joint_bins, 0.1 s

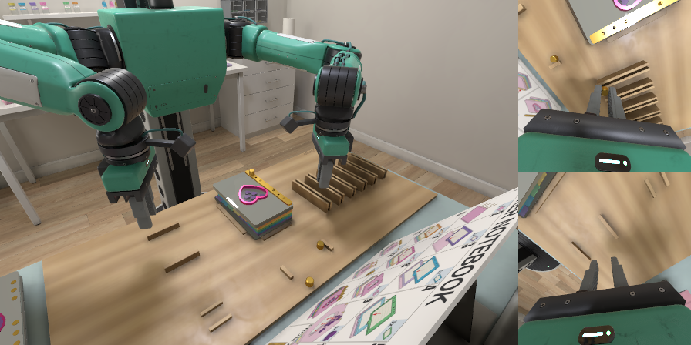R joints 115 49 -121 103 -77 75 -10, 585 -286 121, 1 0 -100, 85 -52 1, 24. L joints 84 20 -80 77 83 -96 111, 677 74 95, 0 0 -100, -81 58 0, 13. Torso joints 551. Base. Camera 996 -348 449, -67 50 -55, 60 80 0

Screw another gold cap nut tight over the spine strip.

128 128 128 128 128 128 128 55 127 121 129 129 127 126 158 0 128 128 128 128
